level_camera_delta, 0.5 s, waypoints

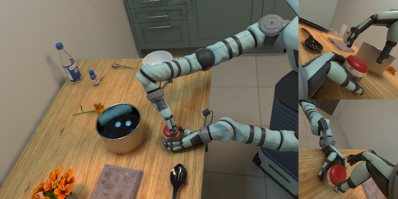R -80 785 643, 0 100 0, 33 0 -94, 70, tips 13 -2 105, 18 81 105, 3 81 105. L -76 856 639, -76 29 58, 61 0 80, 77, tips 13 6 105, 18 -84 105, 3 -84 105. Camera 874, -14 70 70, 98 19 0

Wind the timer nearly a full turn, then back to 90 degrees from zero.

R500506500500496500501t500500499i500500500m500500500 L500500499500500500492t500496500i500505500m500505500
